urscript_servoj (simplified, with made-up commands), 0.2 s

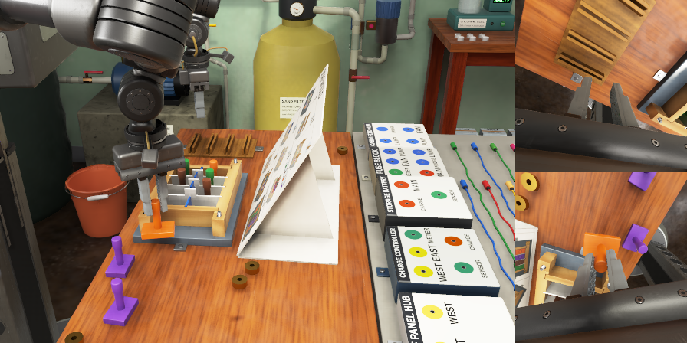R joints 91 37 -120 139 -69 -22 72, 331 -254 132, 1 0 -100, -90 -44 -1, 17. L joints 93 35 -123 130 -63 -18 10, 370 250 121, 0 0 -100, 18 -98 0, 27. Torso joints 826. Base. Camera 507 -1091 624, 1 89 -45, 100 -2 -2
right: servoj([1.5926, 0.6375, -2.0994, 2.4273, -1.2003, -0.3760, 1.2639])
right: rq_move(217)
left: servoj([1.6276, 0.6193, -2.1532, 2.2701, -1.1013, -0.3067, 0.1688])
left: rq_move(192)
set_torso([0.826])
set_base([0.000, 0.000, 0.0000])

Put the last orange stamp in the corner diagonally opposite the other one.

right: servoj([1.6235, 0.4873, -2.0608, 2.4353, -1.2201, -0.3228, 1.4813])
right: rq_move(227)
left: servoj([1.6281, 0.6216, -2.1530, 2.2696, -1.1007, -0.3062, 0.1659])
set_base([0.000, 0.000, 0.0002])
